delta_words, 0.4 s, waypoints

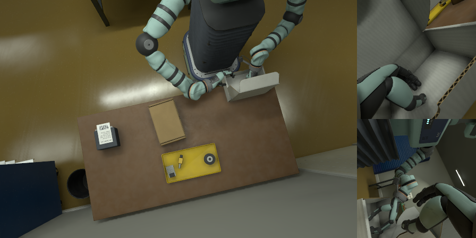R 245 1091 346, 74 67 2, 52 -60 60, 42, tips 13 12 105, 18 66 105, 4 67 105. L 379 1243 367, -9 99 -5, -8 4 100, 18, tips 13 -27 102, 17 -58 105, 4 -58 104. Base. Camera 1975, 0 99 14, 100 0 0

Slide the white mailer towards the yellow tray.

R left 8 down 24 away 18 tipaway 6 cw 7 tipleft 12 close 15t500507500i500493500m500491500 L right 1 down 11 away 1 tipaway 0 open 9t500507502i501499501m500498502 B500500500
